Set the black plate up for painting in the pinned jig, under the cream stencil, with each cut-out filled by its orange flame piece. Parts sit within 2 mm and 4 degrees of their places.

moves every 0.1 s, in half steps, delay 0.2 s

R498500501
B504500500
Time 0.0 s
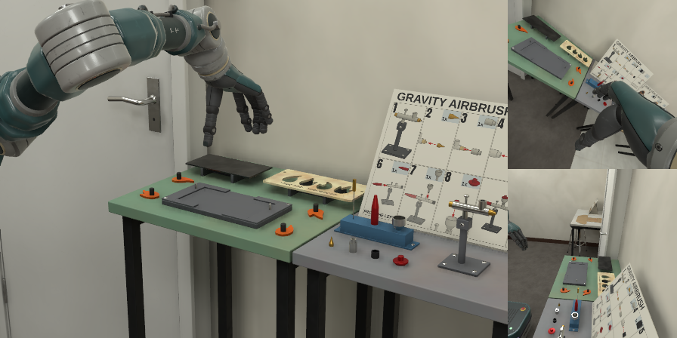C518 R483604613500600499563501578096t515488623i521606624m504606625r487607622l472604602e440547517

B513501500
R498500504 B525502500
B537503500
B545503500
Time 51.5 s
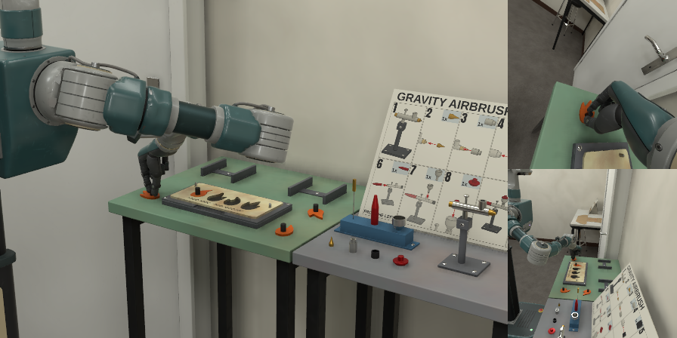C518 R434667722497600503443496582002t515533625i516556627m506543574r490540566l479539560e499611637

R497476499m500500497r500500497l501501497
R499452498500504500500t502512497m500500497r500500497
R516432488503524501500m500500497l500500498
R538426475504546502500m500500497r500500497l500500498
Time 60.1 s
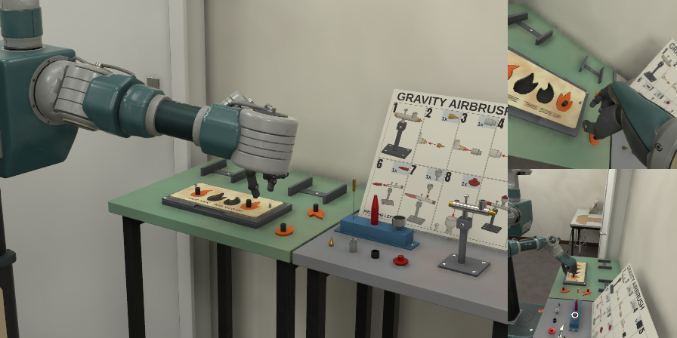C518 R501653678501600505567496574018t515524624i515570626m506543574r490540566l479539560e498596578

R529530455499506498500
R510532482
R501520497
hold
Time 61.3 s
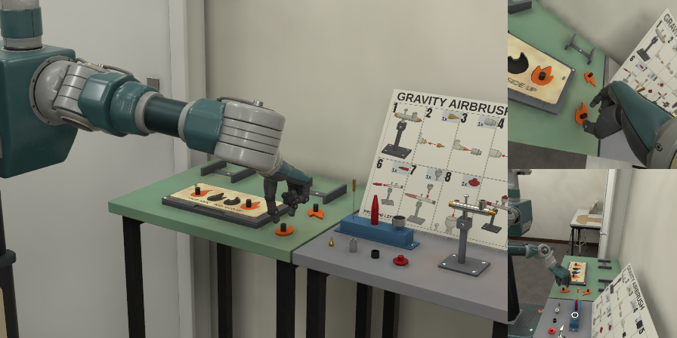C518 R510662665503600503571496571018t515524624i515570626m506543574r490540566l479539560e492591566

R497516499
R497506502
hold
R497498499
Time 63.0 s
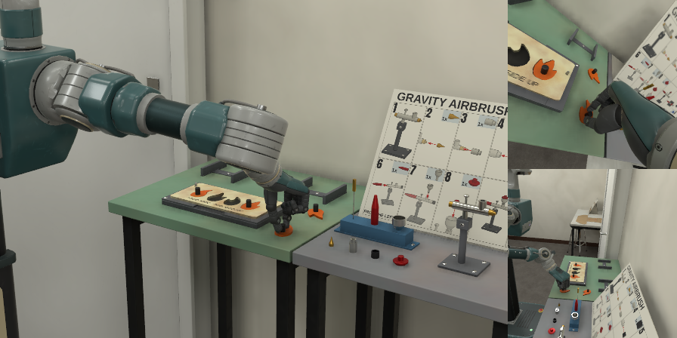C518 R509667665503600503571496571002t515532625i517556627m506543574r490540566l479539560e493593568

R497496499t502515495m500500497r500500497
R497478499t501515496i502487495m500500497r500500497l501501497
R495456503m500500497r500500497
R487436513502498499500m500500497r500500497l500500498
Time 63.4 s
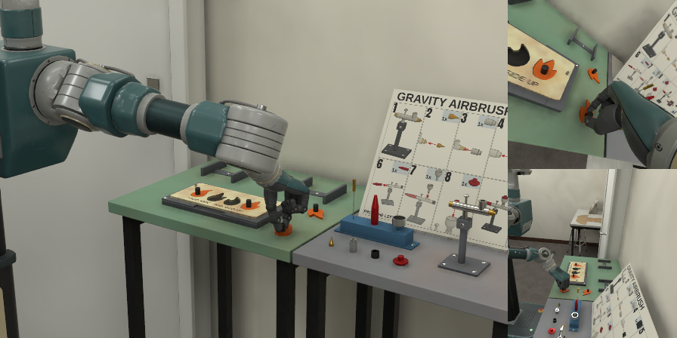C518 R509667665503600503571496571001t515533624i517555626m506543571r490540563l479539557e493593568

R473428525505494497500t502513496i502485495m500500497r500500497l500500498
R457448545506494494500
R440476564504494495500m500500497r500501497l500501498e530526550
R434494572504494495500e536532567
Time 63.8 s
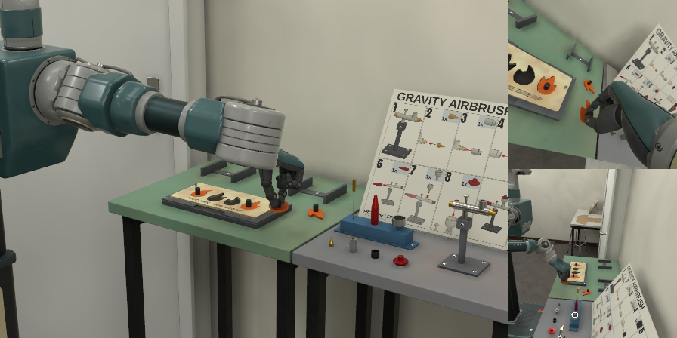C518 R507655668504600505569494572000t515534624i516555626m506543568r490540560l479539554e492591567

R432498573506492494500m500500497l500501498
R431500572507492496500
R430504570507494496500m500501498r499501499l500501499
R436520564506494494500
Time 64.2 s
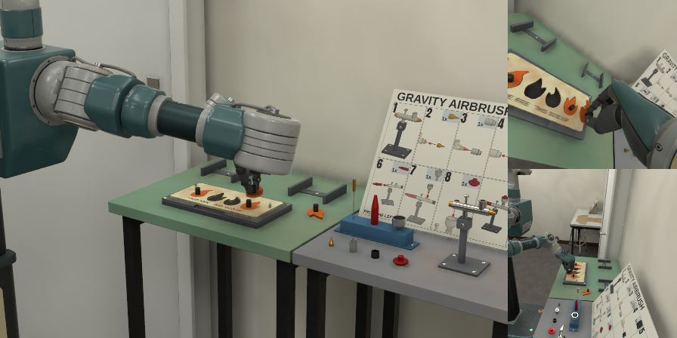C518 R494652683508599509565488575000t515534624i516555626m506544565r490541557l479541552e499598581

R447536555504494495500e507544570
R468540533r500502499e501530541
R487534510e497516511
R496520498
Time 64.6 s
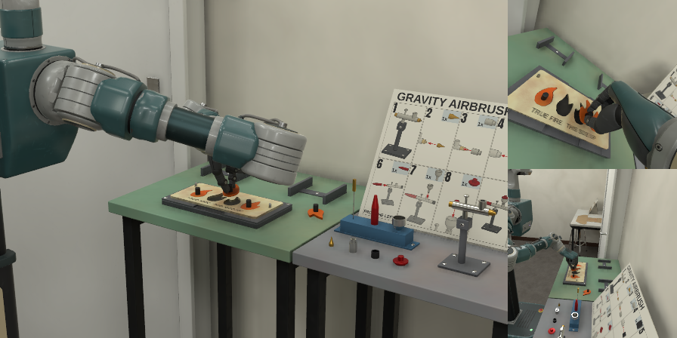C518 R480657698510598514561483577001t515534624i516555626m506545563r490542556l478542551e503608599

hold
hold
hold
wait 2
R497498502
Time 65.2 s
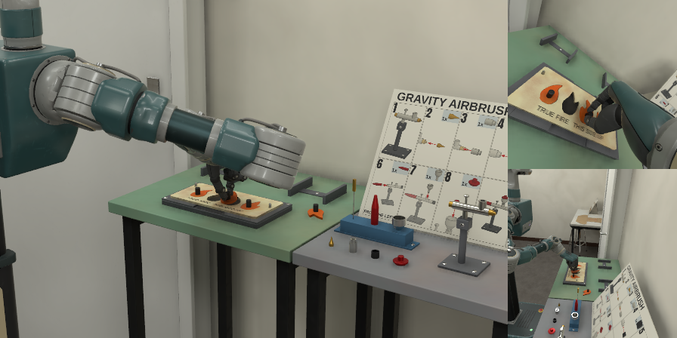C518 R479661698510598514561483577001t515534624i516555626m506545563r490543556l478542551e502611601

hold
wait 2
R505500501502502499500
R510500501
R507502500502502499500
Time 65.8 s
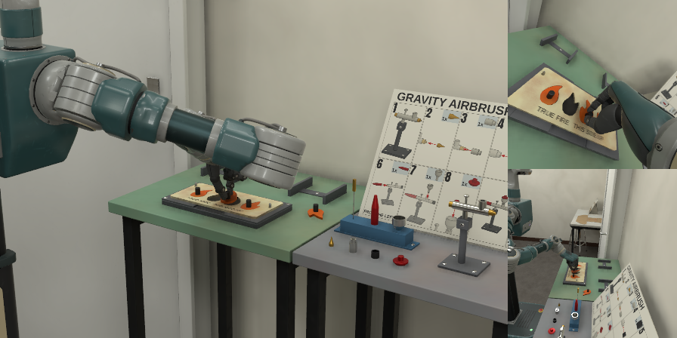C518 R479661698510598514561482577001t515534624i516555626m506545563r490543556l478542551e502611601

R500504500
R497504499
R497504499t503513496
R496504498
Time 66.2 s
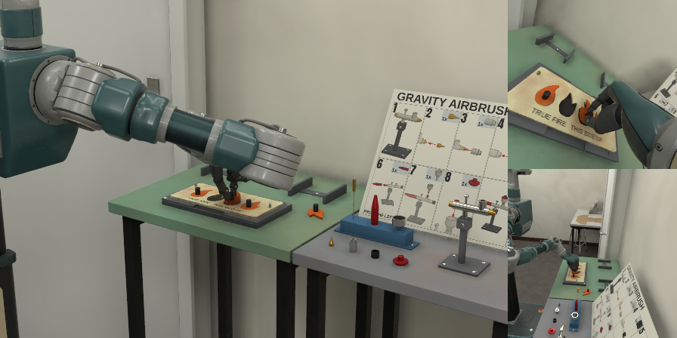C518 R481661698511598515562481576001t515534624i516555626m506545563r490543556l478542551e502611600

R492502495
R493500497498500501500
R497500499
R499502503493500504500
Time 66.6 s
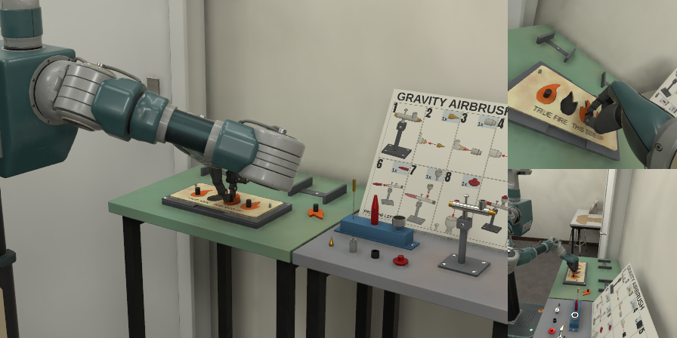C518 R481662698511598515562481576001t516534624i516555626m506545563r490543556l478542551e502611600

R499502503491500508500
R500502504487500510500
R501502506486500511500
R500500504491500508500
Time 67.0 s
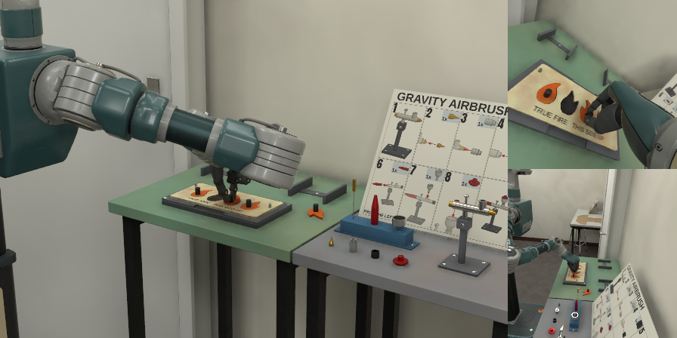C518 R481663698507599510563488577001t516534624i516555626m506545563r490543556l478542551e502611601

hold
R497498499
hold
hold
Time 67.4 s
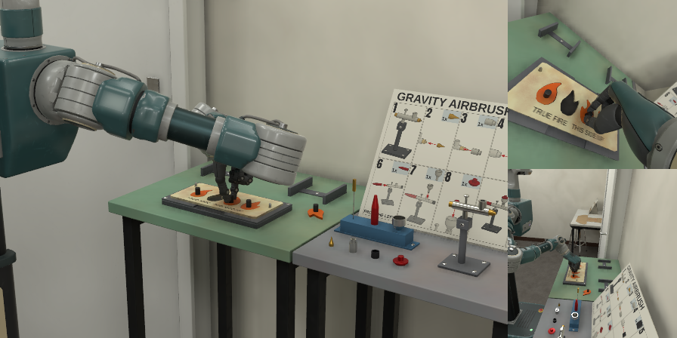C518 R481663699502600504563496578001t516534624i516555626m506545563r490543556l478542551e503610604

hold
R497500499
R497502499
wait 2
Rt501510497i502489496
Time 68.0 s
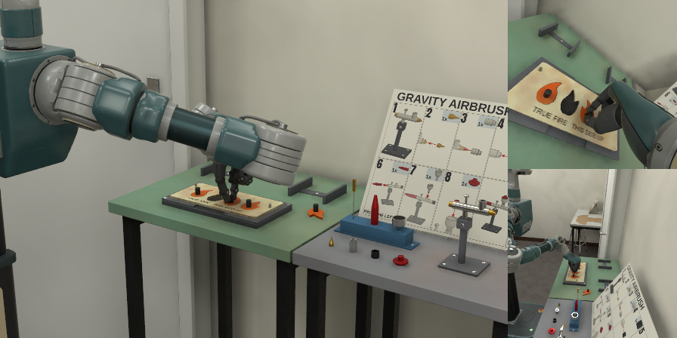C518 R481663699502600504563495578001t516534624i516555626m506545563r490543556l478542551e503610603

Rt501503499i501496499
Rt500499500i500501500
Rt500499500i500501500
Rt500498500i499502500
Rt500498500i499502500
Rt500495500i499507499m500500502r500499501l500499501
Rt500490500i499513500m500498504r500499502
Ri500512499m500499507r500498506l501498505
Rt500492500i500507500m500500504r500499504l501499504
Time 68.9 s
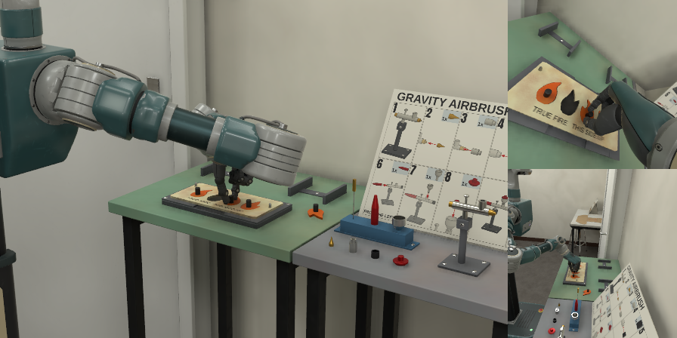C518 R481663699502600504563496578007t515530625i516559626m507545563r490543556l478541551e503610603

Rm500500503r500499507l501498504
Rt500497500m500500502r500499505l501499503
R497494499499502498500r500499503
R500478500499508498500m500500502r500500502
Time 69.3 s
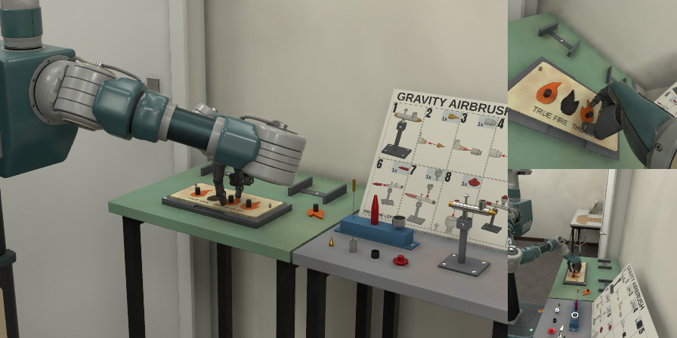C518 R481663699502600504563496578022t515520624i515570626m507544569r490541562l479539556e503610603

R504460500500516500500t500502500m500500502r500500501l500500501
R528452497500536500500t500504500m500500502
R557456494500556500500t500505500m500500502e506486522
R575474493500564500500l500501501e504490523
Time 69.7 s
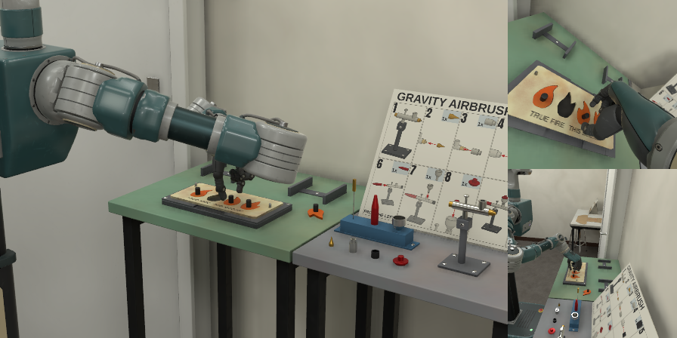C518 R482659699503600504568496574023t515519624i515570626m507543572r490540566l479538558e503609605

R584490492500566500500e502500522
R587498490498566501500e501502525
R587500490497564499500e500504528
R587498490499564498500e500504531
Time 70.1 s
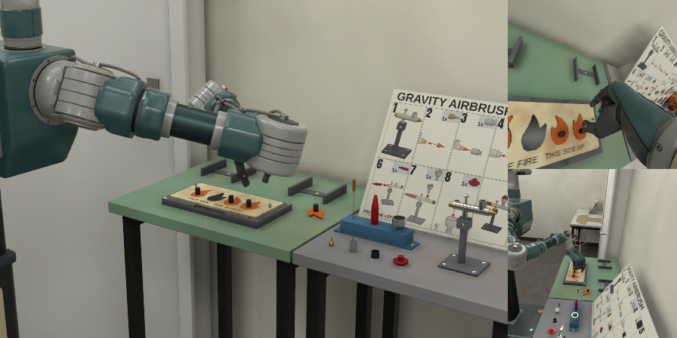C518 R495653697504600503591496542018t515524624i515570626m507543573r490540566l479539559e504608610

R587500490499566498500e499504533
R583512490500566500500e496510540
R572524492500560500500e494512541
R544530492499540498500
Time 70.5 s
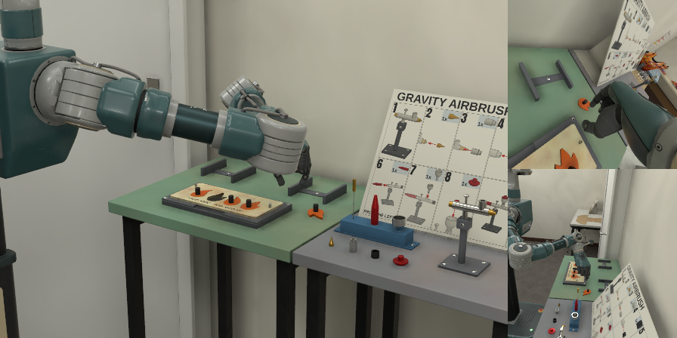C518 R518653695503600500599496488018t515524624i515570626m507543574r490540566l479539560e504608617

R517530497499518498500
R501518497
R496504500501500497500
R496500500
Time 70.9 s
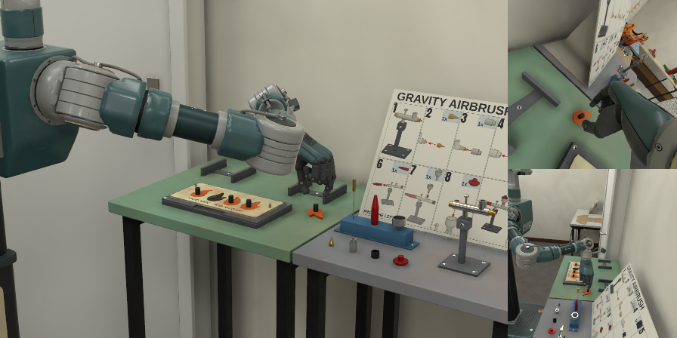C518 R529659694503600498590497457018t515524624i515570626m507543574r490540566l479539560e502611623

hold
hold
R498506501
R498514501
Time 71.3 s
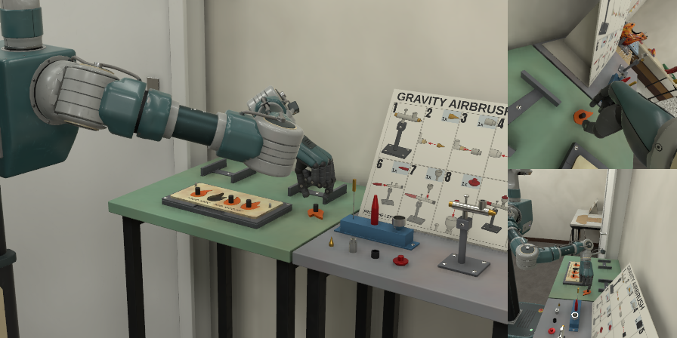C518 R529660694504600499590496457018t515524624i515570626m507543574r490540566l479539560e502612623

R498524501
R498528501
R498524501
R497514499
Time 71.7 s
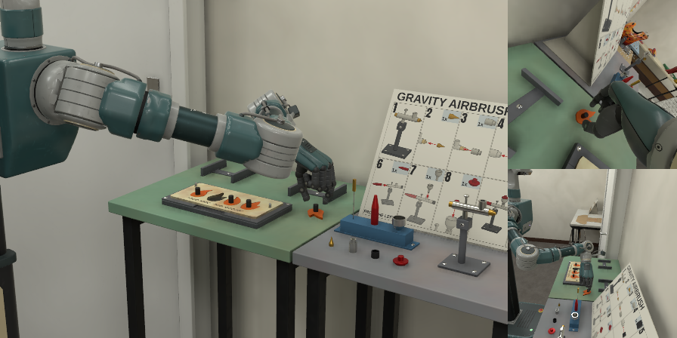C518 R529664694504600499590496457018t515524624i515570626m507543574r490540566l479539560e502613623

R497506499
hold
hold
hold
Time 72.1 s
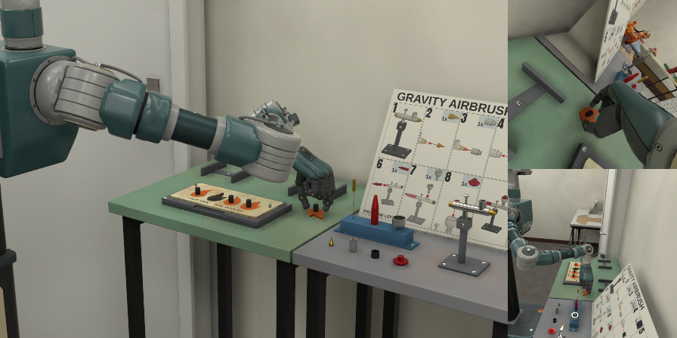C518 R529667695504600499590496457018t515524624i515570626m507543574r490540566l479539560e501615623

hold
hold
R497496499
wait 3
Rt500505500i500493500
hold
Rt500505500i500493500
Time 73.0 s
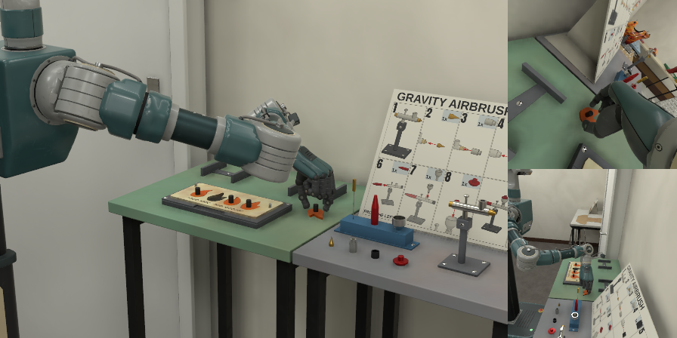C518 R529667695504600499590496457017t515524624i515570626m507543574r490540566l479539560e501614623

Rt499505500i500493500
Ri500493500
Rt500505500i501493500
Rt500505500i501492500
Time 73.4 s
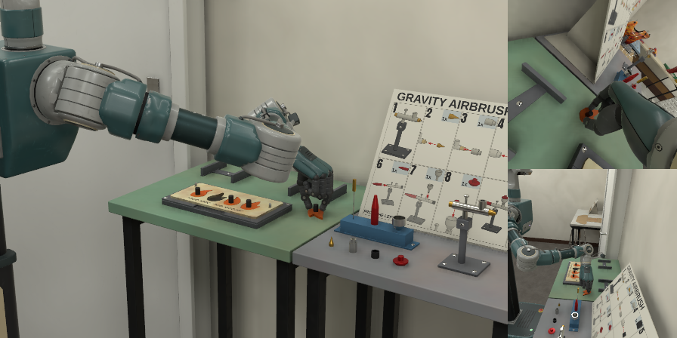C518 R529667695504600499590496457007t515530625i515562626m507543574r490540566l479539560e501614623

Rt500503500
R497488499t500505498i501493497
R496466500t501510496i502489495m500500498r500500497l500500498
R494448501499486498500t502515495i503487495m500500497l501500497
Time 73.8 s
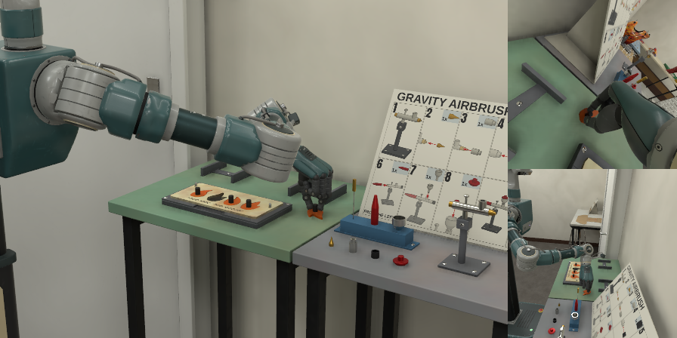C518 R529667695504600499590496457002t515533625i516556627m507543574r490540566l479539560e501614623

R489440502497460499500i502487495m500500497r500500497
R479444503497442499500t502513496m500500497r500500497l501501497e513464455
R462458506497436499500m500500497r500500497e510468454
R447474509496436498500m500500497r500500497l500500498e506480455
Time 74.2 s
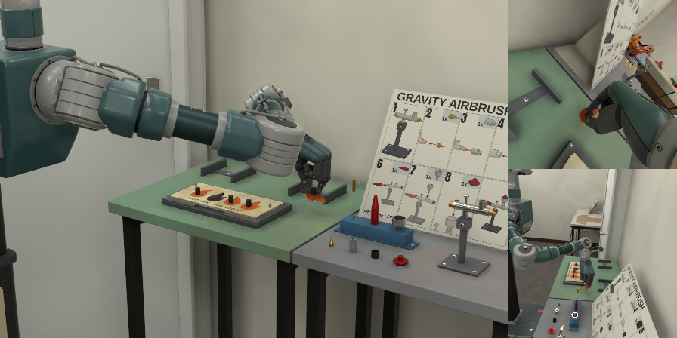C518 R528658695504600498595495470000t515534624i517555626m507543571r490540563l479539557e503610620

R441488510496436498500m500500497r500500497l500500498e502488457
R439496511496436498500e500490461
R439498511499436498500m500500497r500501497l500501498
R438500509499436498500
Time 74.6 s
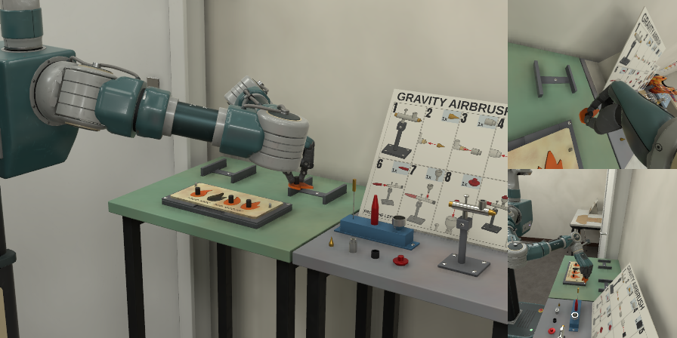C518 R517652697507600498597494525000t515534624i516555626m507543567r490540559l479540554e505605610

R437500507499438498500
R438500509499438498500m500501498r499501499l500501499
R438500509500436496500
R438500509501436497500
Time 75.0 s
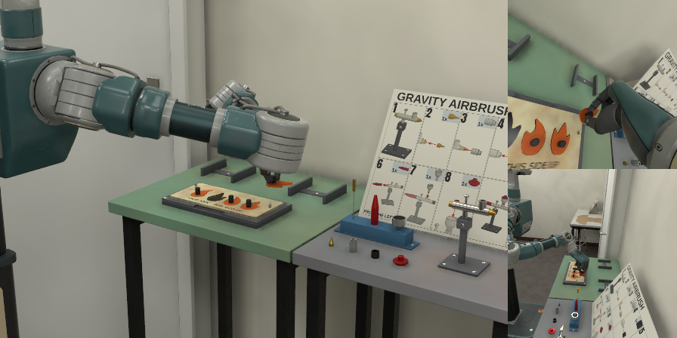C518 R504652698510600500574493567001t515534624i516555626m507543564r490541557l478541552e504604602

R438498509501436497500m500501499r500502499e498484473
R440498508501436497500
R438500509501436497500
R439500511502436499500
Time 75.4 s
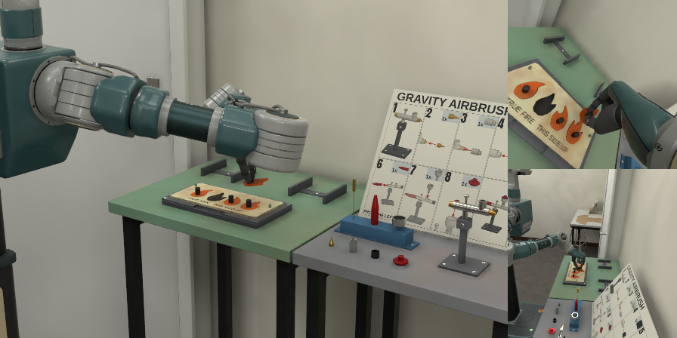C518 R490652700512599505533491594001t515534624i516555626m507545563r490543556l478542551e504602597

R441500510503436498500
R442510509503440498500
R447528509503444498500
R460538508502458499500
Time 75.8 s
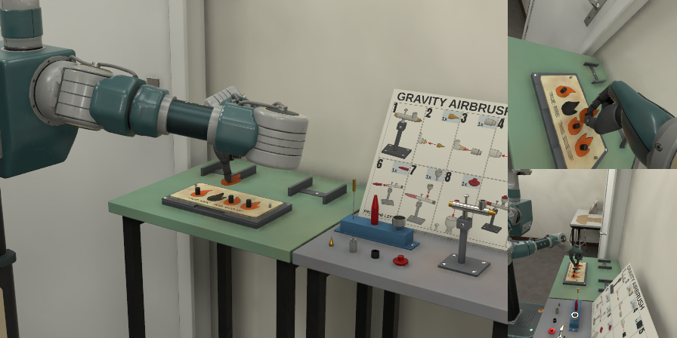C518 R477652702510599512486490598001t515534624i516555626m507545563r490543556l478542551e504600596

R480538502
R493528500500496500500
R495514499
hold
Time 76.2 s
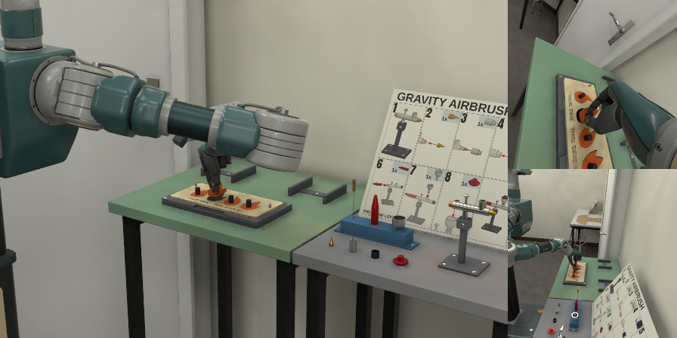C518 R471660704507599515462489592001t515534624i516555626m507545563r490543556l478542551e504602598

hold
hold
R499500505501508502500
R499502510500514504500e501500506
R498504508499510503500
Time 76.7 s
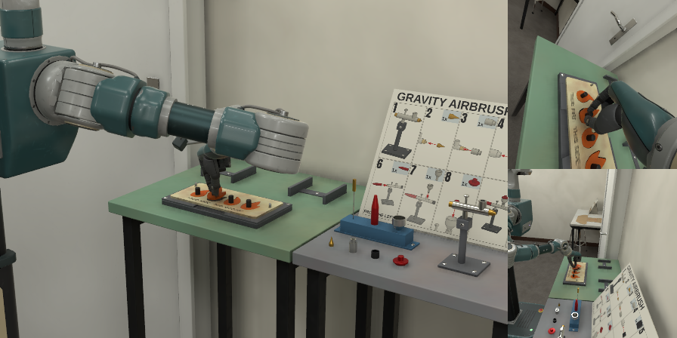C518 R471661703507599515462489592001t515534624i516555626m507545563r490543556l478542551e504603598

R498504504500504500500
R497504499t503513496i502488496
R496504498
R495502496
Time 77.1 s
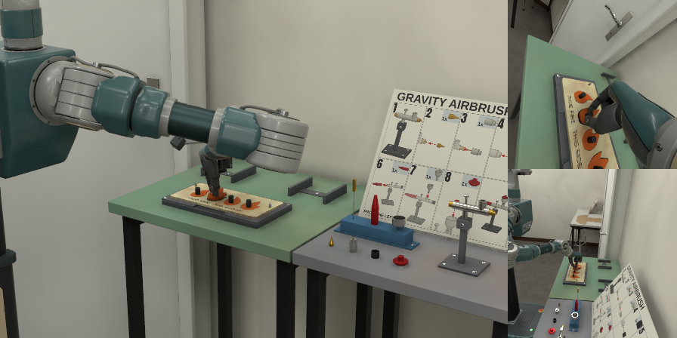C518 R471662705506599514469488594001t515534624i516555626m507545563r490543556l478542551e504604600

R495502496
hold
R497502499498500501500
R498502501493500504500
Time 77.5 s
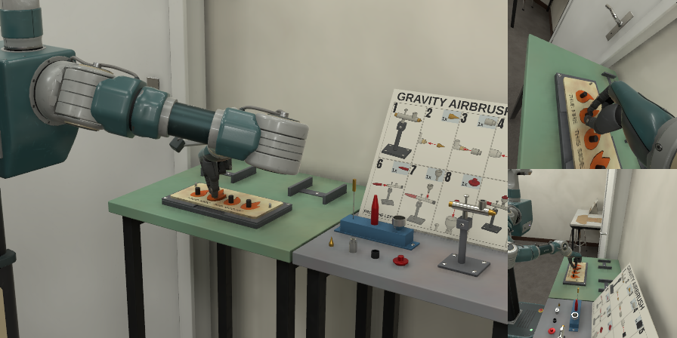C518 R471662704506599515469488594001t515534624i516555626m507545562r490543556l478542551e504604599

R499502503490500506500
R499502505487500510500
R501502506486500511500
R500500504491500508500
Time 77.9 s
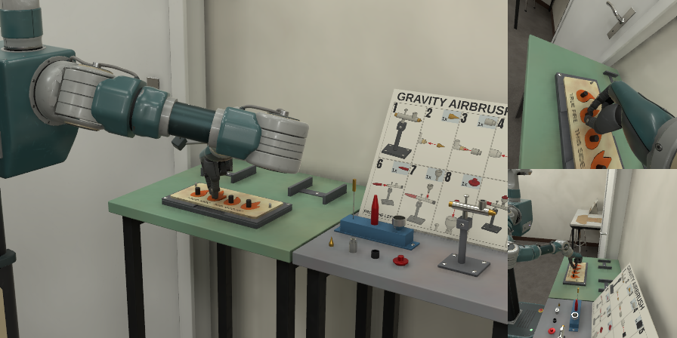C518 R471663705503599510469491595001t515534624i516556626m507545562r490543556l478542551e504604601

R497498502497500502500
hold
hold
hold
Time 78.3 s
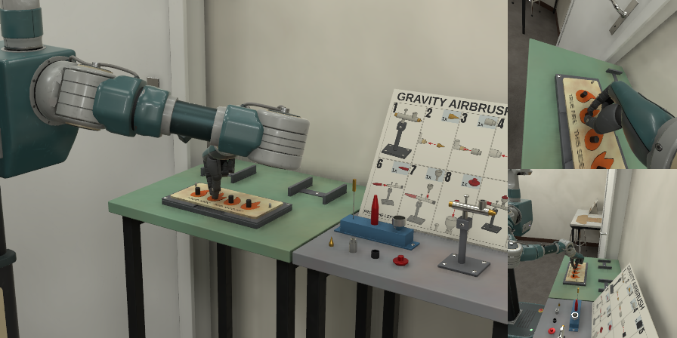C518 R471663705498600503470496595001t516534624i516556626m507545562r490543556l478542551e504603604

hold
R498500501
R498502501
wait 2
Rt502510497i502490496
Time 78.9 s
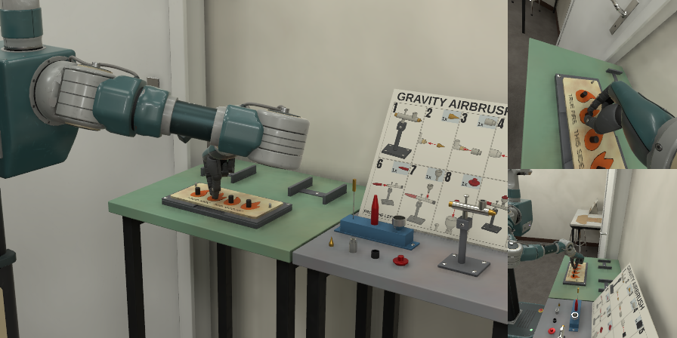C518 R471663705498600503470496595001t516534624i516555626m507545562r490543556l478542551e504603604

Rt500503499i500497499
Rt500499500i500501500
Rt500499500i500501500
Rt500498500i500502500
Rt500498500i499502500
Rt500495500i499507500m500500502r500499501l500499501
Rt500490500i499513499r500499502l500500503
Rt500492500i499511499m500499505r500498506l501498505
